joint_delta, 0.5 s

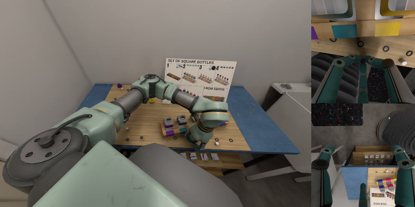R joints -7 112 22 118 -101 113 87, 334 -421 278, 0 0 -100, 0 100 0, 142, tips 0 -82 147, 71 41 147, -71 41 147. L joints 77 13 -87 115 -141 117 42, 374 -9 48, 0 0 -100, 95 -32 0, 11, tips 0 12 146, 13 -7 146, -11 -7 146. Torso joints 343. Base. Head 32 47. Camera 92 40 558, 57 37 -73, 54 -84 0

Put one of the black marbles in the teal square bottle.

R500500500500500500500500 L625591562498622549390489t500490495i487507493m512507492 B500500500
